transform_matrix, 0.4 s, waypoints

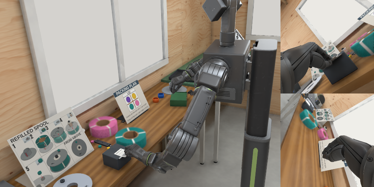R 410 -296 178, 42 1 -91, 60 75 28, 0, tips 13 35 104, 20 42 105, 5 41 105, -8 35 51, -18 34 46. L 454 274 76, 81 -15 -57, -57 10 -82, 0, tips 13 -34 104, 19 -44 106, 5 -45 104, -8 -35 49, -18 -34 44. Base. Camera -133 1279 871, 41 -83 -38, -91 -42 -7
right matrix: -0.682 0.600 0.417 0.410 0.663 0.749 0.007 -0.296 -0.308 0.282 -0.909 0.178; gripper: 0.000; thumb: 0.013 0.035 0.104; index: 0.020 0.042 0.105; middle: 0.005 0.041 0.105; ring: -0.008 0.035 0.051; little: -0.018 0.034 0.046
left matrix: -0.177 -0.566 0.805 0.454 -0.984 0.100 -0.146 0.274 0.002 -0.818 -0.575 0.076; gripper: 0.000; thumb: 0.013 -0.034 0.104; index: 0.019 -0.044 0.106; middle: 0.005 -0.045 0.104; ring: -0.008 -0.035 0.049; little: -0.018 -0.034 0.044
base: 0.000 0.000 0.000

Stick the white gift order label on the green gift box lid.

right matrix: -0.682 0.600 0.417 0.410 0.663 0.749 0.007 -0.296 -0.308 0.281 -0.909 0.179; thumb: 0.013 0.039 0.103; index: 0.019 0.039 0.104; middle: 0.005 0.039 0.104
left matrix: -0.177 -0.568 0.804 0.463 -0.984 0.102 -0.145 0.273 0.000 -0.817 -0.577 0.109; thumb: 0.013 -0.040 0.102; index: 0.019 -0.041 0.104; middle: 0.005 -0.043 0.103
